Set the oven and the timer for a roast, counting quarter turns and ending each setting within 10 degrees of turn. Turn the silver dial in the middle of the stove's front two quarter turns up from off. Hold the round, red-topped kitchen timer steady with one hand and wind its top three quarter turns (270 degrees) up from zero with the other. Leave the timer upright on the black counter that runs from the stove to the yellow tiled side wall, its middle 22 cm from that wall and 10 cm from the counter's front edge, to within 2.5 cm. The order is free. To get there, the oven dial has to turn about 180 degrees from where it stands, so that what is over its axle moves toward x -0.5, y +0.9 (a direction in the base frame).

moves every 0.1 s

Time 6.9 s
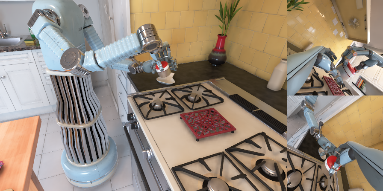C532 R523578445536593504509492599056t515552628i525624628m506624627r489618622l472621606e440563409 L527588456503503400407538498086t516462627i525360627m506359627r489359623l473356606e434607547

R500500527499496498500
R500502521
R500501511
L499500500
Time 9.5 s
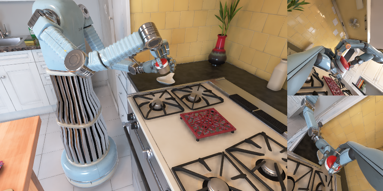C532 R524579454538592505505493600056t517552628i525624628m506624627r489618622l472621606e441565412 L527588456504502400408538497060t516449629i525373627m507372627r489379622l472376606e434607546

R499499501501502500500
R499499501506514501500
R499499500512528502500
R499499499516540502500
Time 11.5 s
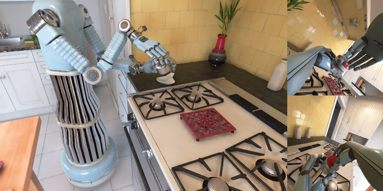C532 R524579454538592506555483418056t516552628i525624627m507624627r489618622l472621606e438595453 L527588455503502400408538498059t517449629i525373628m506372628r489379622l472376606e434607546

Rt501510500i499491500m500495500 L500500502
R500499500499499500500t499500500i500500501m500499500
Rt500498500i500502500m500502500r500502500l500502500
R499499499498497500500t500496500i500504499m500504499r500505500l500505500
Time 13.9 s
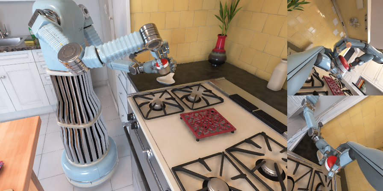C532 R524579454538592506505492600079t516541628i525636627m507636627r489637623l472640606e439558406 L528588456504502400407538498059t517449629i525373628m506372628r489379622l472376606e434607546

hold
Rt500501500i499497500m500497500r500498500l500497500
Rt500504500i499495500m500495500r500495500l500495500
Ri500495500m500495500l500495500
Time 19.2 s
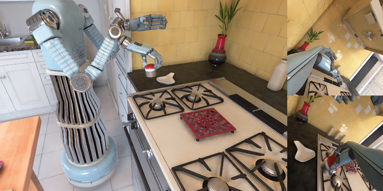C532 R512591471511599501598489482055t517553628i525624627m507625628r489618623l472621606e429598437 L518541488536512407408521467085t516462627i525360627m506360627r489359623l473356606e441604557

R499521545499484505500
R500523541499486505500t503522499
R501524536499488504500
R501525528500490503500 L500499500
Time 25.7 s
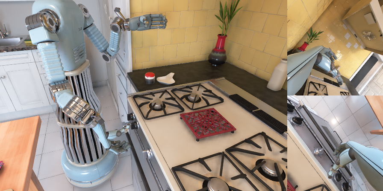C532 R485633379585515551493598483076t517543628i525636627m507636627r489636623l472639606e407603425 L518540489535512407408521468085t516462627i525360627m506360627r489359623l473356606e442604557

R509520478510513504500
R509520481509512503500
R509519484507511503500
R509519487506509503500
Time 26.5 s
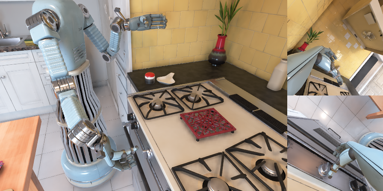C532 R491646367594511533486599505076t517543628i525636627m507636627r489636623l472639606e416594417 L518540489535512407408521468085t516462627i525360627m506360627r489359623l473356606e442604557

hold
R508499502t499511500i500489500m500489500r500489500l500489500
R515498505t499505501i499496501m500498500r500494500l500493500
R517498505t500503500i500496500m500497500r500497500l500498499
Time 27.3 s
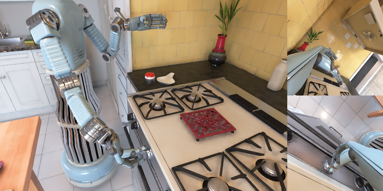C532 R500645370594512533486599505051t516557628i525622627m507626627r489625623l472628607e422590417 L518540489535512407408521468085t516462627i525360627m506360627r489359623l473356606e442604557

R501500501t500497500i500502500
Rm500499500
hold
Rt500504499i500494500m500494500r500494500l500495500
Rt500510499i500488500m500488500r500488500l500489500
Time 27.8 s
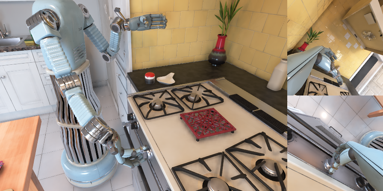C532 R501645370594512533486599505048t516557628i525621628m507621627r489621623l472625607e422590417 L518540488535512407408521468085t516462627i525360627m506360627r489359623l473356606e442604557

Rt500511499i500488500m500488500r500488500l500489500
Rt500499500i500499500m500502500r500497500l500496500
Rt501506500i499495499m500503500
Rt501515499i498489498m500500499
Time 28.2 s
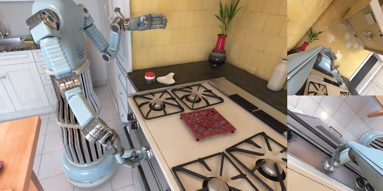C532 R501645370594512533486599505040t516562628i525619628m507618627r489615623l472618607e422590417 L518540488535512407408521468085t516462627i525360627m506360627r489359623l473356606e442604557

R500499500498500500500t501520498i498485498m499495499
R500500500490500497500t501517497i499485498
R499502501481500493500t502519495i499477497m500491499r500492500l500492500
R499503501474500490500t502516496i499480497m500493499
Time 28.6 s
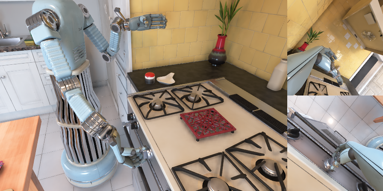C532 R501645370594512530492599485032t515566627i525620628m506609626r489611623l472613607e418597423 L518540489535512407408521468085t516462627i525360627m506360627r489359623l473356606e442604557

R500504501469500489500t502514497i499481498m500496500
R500504501467500488500i498480497
R500504500466500487500
R500504499466500487500
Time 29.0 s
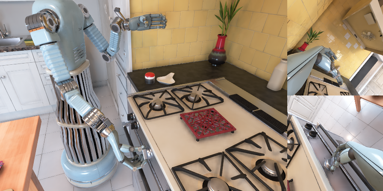C532 R501646371596510525507579439032t514564627i525620627m506607626r489608623l472610607e408609440 L518540489535511407408521468085t516462627i525360627m506360627r489359623l473356606e442604557

R501503499466500487500
R501502499467500487500
R502502498467500488500
R502501498470501489500
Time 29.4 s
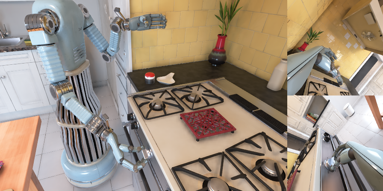C532 R501647371598505521518538409032t514564627i525619627m506607626r489608623l472610607e397613445 L517540489535512407408521468085t516462627i525360627m506360627r489359623l473356606e442604557

R501502497474501490500e485490459
R500502496478500492500 L501501499
R500501496482499494500
R501500497489499496500
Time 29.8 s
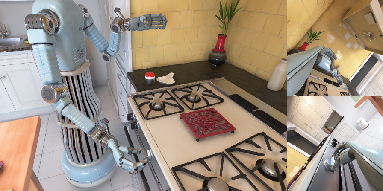C532 R501647370598501520520507402033t515564627i525619627m506607626r489608623l472610607e395609432 L518540489535512407408521467085t516462627i525360627m506360627r489359623l473356606e442604557

R501499498
Rt503516498 L500500500
hold
Rt503512499i499486499
Rt501504500i500495500
Rt500499500i500501500m500501500r500501500l500501500
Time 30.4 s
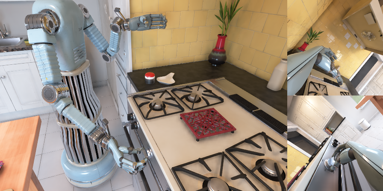C532 R501647370598500520520505402033t515564627i526620628m506607626r489608623l472610607e397608431 L518540489535512407408521468085t516462627i525360627m506360627r489359623l473356606e442604557

Rt500497500i500503500m500504500r500504500l500504500
Rt500496500i500505500m500506500r500506500l500506500
Rt501492501i499509500m500514501r500514500l501512499
Rt502492501i499504500m500512501r500513500l501511499
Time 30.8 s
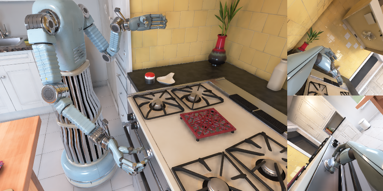C532 R501647370598500520520505402046t515558627i525626628m506615627r489616623l472618607e397608431 L518540488535512407408521468085t516462627i525360627m506360627r489359623l473356606e442604557

Rt502494500i499498499l500509500
R500500500502500501500t501499500i500495500 L500499500
R500500500509501503500t500502500i500497500l500502500
R500499500517501506500 L499500500
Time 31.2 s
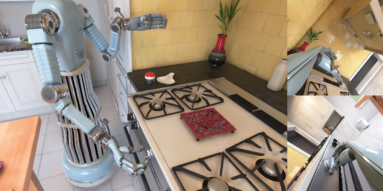C532 R501647369598501520519512403053t516553628i525623627m506623627r489624623l472627606e395609432 L518540488535512407408521468085t516462627i525360627m506360627r489359623l473356606e442604557

R501496501524499508500 L499500501
R501494501527499509500e516510541
R500497500532499512500e531504534
R497502499537500514500
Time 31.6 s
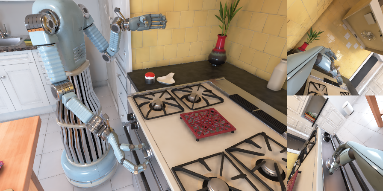C532 R502646370597505522518546413052t516555628i525623627m506623627r489624623l472627606e400613446 L518540489535512407408521468085t516462627i525360627m506360627r489359623l473356606e442604557

R498501498540501515500
R500499497541501515500
R501499497539500514500
R501499498536499513500
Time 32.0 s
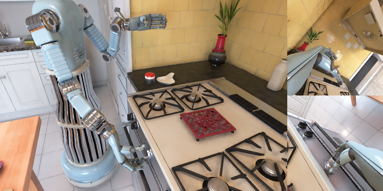C532 R501646369596510527501593462052t516555628i525623627m506623627r489624623l472627606e414605435 L518540488535512407408521468085t516462627i525360627m506360627r489359623l473356606e442604557

R500499498531499512500
R500499498525499510500
R500499499515500506500
R500498499505500503500
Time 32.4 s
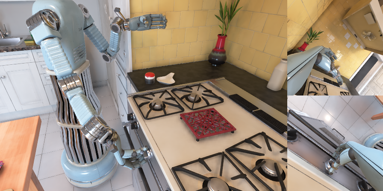C532 R501646369594511532488599499052t516555628i525623627m506623627r489624623l472627606e422592419 L518540488535512407408521468085t516462627i525360627m506360627r489359623l473356606e442604557

hold
hold
Rt500502500i500497500m500496500r500497500l500497500
Rt500504499i500495500m500495500r500495500l500495500
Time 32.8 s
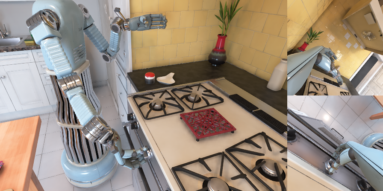C532 R501646369594512532487599499052t516555628i525623627m506623627r489624623l472627606e423592419 L518540488535512407408521468085t516462627i525360627m506360627r489359623l473356606e442604557

Ri500495500m500495500l500495500
Rt500504499i500495500m500495500r500495500l500495500
Rt500505499i500495500m500495500r500495500l500495500
Rt500505499i500495500m500495500r500495500l500495500
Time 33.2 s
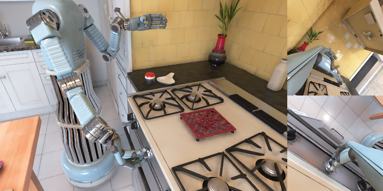C532 R501646369594512532487599499037t516562627i525616627m506615627r489617623l472619606e423592419 L518540488535512407408521468085t516462627i525360627m506360627r489359623l473356606e442604557

Rt500505499i500495500m500495500r500495500l500495500
Rt500505501i500495500m500495500r500495500l500495500
Rt500505501i500495500m500495500r500495500l500495500
Rt500502502i500495500m500495500r500495500l500495500
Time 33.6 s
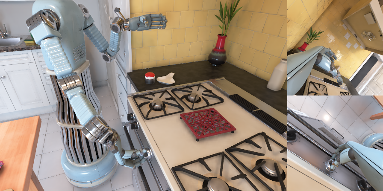C532 R501645369594512532487599499025t516568628i525610627m506609627r489611623l472612606e423592419 L518540488535512407408521468085t516462627i525360627m506360627r489359623l473356606e442604557

Rt500499499i500495500m500495500r500495500l500495500
Ri500495500m500495500r500495500l500495500
R500501501i500495500m501500500r500495500l500495500
Ri500495500r500495500l500495500
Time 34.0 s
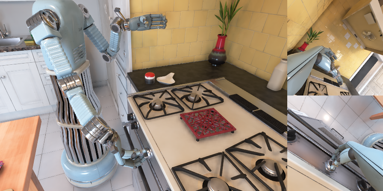C532 R501646369594512532487599499021t516566627i525603628m506604627r489604623l472606606e423592419 L518540488535512407408521468085t516462627i525360627m506360627r489359623l473356606e442604557

Ri500495500m500502500r500495500l500495500
Rt500505498i500499499m500499499r500499499
Rt500507498i500498499m500497500
Rt500508500i499496499m500495500r500499499l500497500
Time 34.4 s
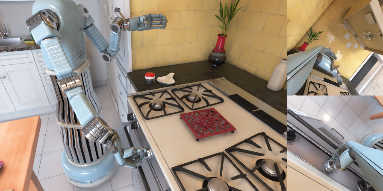C532 R501646369594512532487599499019t516567627i525602627m507605627r489603622l472601606e423592419 L518540488535512407408521468085t516462627i525360627m506360627r489359623l473356606e442604557

Rt501508498r500499500
hold
Rt501508496
R501499500500500500500t500507497i500494499m500496499l500498500
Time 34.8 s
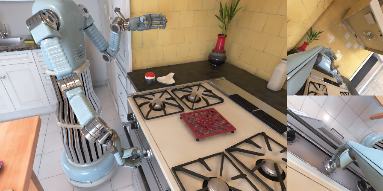C532 R501646369594512532487599499013t516573626i525601628m507603628r489602623l472599606e422592419 L518540488535512407408521468085t516462627i525360627m506360627r489359623l473356606e442604557

Rt500506498m500496499
R500499500496500499500i499494499
R500499500484500495500t500507498i499494498m499496499
R501500501473500491500t501507498r500499499
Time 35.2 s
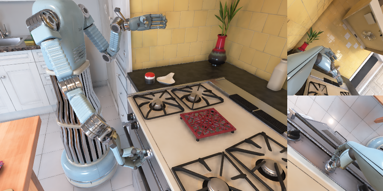C532 R501646369595512530492598484011t516573626i525600628m506602628r489602623l472597606e420596423 L518540488535512407408521468085t516462627i525360627m506360627r489359623l473356606e442604557

R501500502465500488500
R501500501461500486500t501508497i499493498m500496498
R501500501459500485500
R501500501459500486500t501510497m500496499
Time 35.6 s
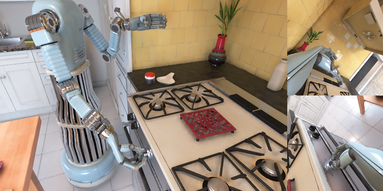C532 R501646369597508525511573432011t516573626i525599628m506602627r489602622l472597606e408610442 L518540489535512407408521468085t516462627i525360627m506360627r489359623l473356606e442604557

R502499501460501486500
R503498502463501487500t501511496i499492498m500495499r500499500
R503499501469501489500
R501500500474502491500e481488456
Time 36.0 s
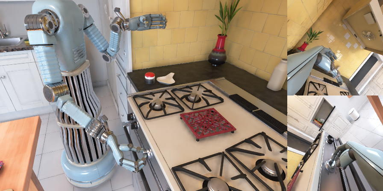C532 R501646369598503521519527406011t515573626i525599628m506602628r489602622l472597606e393612439 L517540488535512407408521468085t516462627i525360627m506360627r489359623l473356606e442604557

R501501499476501493500t502512495i498491497
R502501500478500493500
R502500500483500494500
R501499500
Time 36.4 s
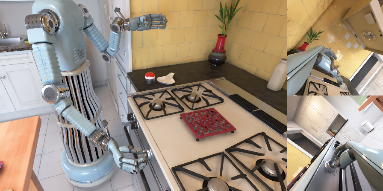C532 R501646369598499521521499402006t516578624i525599628m506601628r489601622l472597606e399607428 L518540488535512407408521467085t516462627i525360627m506360627r489359623l473356606e442604557

R501499500t501510497i498489497m500494498r500498500l501499500
Rt501511496
hold
Rt501506498i499494498m500497499r500499500
R501499500t500499500i500500499m499500500r500501500l499501500
R500499500t500498500i500502500m500502500r500503500l499503500
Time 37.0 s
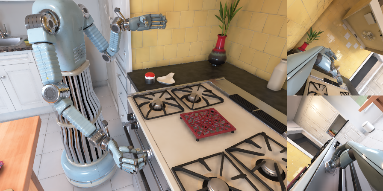C532 R501646369598499521521497402006t516577625i525599628m507601628r489601622l473596606e399607428 L518540488535512407408521468085t516462627i525360627m506360627r489359623l473356606e442604557

Rt500496502i500504500m500504500r500505500l500505500
R492498497t500492502i500513500m500510500r500511500l501513501
R479496493t501479501i500524499m500522499r500515501l499523502
R469493489t501472501i500529500m500528500r500522501l500535500
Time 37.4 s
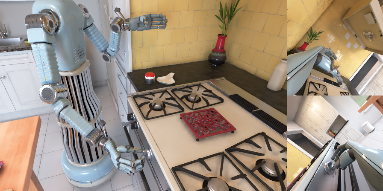C532 R497645368598499520520498402030t516567627i525614628m507613628r489613623l472611608e394607428 L518540489535512407408521468085t516462627i525360627m506360627r489359623l473356606e442604557

R467488488t500474500i500523499m500524499r500518501l501526499
R469486489t499483500r500518499
R472486491t500495498l500506498
R481490494t500499499 L500500501
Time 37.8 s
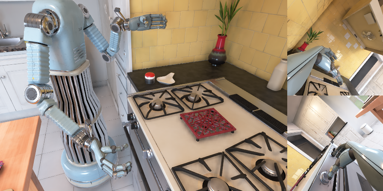C532 R483639363598500520520498402080t516540628i525637627m507637627r489636623l473638607e378607426 L518540488535512407408521468085t516462627i525360627m506360627r489359623l473356606e442604557

R492495497
Rr500501500l500501500
hold
R500500501
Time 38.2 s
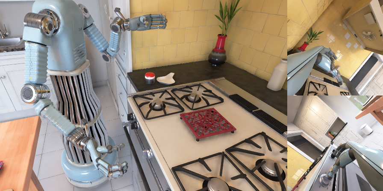C532 R481638362598499520520498402080t516540628i525637627m507637627r489638623l472641606e376606426 L518540488535512407408521468085t516462627i525360627m506360627r489359623l473356606e442604557

hold
hold
hold
hold
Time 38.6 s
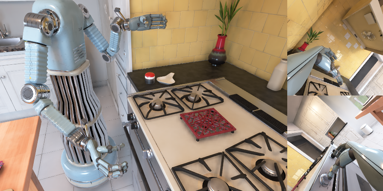C532 R481638362598499520520498402080t516540628i525637627m507637627r489638623l472641606e376606426 L518540489535512407408521468085t516462627i525360627m506360627r489359623l473356606e442604557

hold
hold
hold
hold
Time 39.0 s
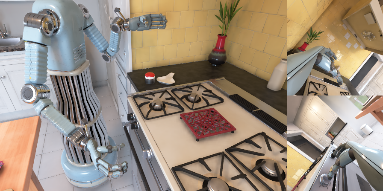C532 R481638362598499520520498402080t516540628i525637627m507637627r489638623l472641606e376606426 L518540489535512407408521468085t516462627i525360627m506360627r489359623l473356606e442604557

done
